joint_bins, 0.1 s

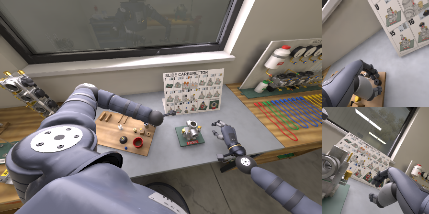R joints 47 43 -86 99 -61 -25 129, 566 -48 73, 50 51 -70, 63 34 70, 23, tips 15 28 124, 24 66 125, 6 66 126, -10 40 66, -21 39 60. L joints 61 57 -97 123 29 -96 128, 425 294 30, 0 0 -100, -59 -81 0, 24, tips 15 -27 124, 23 -66 126, 6 -66 125, -10 -41 66, -22 -39 60. Torso joints 721. Base. Head 32 48. Camera 117 42 631, 56 36 -74, 54 -84 0

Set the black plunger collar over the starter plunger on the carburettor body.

128 128 128 128 128 128 128 61 128 128 128 128 128 128 128 128 128 128 128 128 128 128 128 128 128 128 128 128 128 128 36 128 126 128 128 130 128 128 130 128 128 128 128 128 128 128 128 128 128 128 128 128
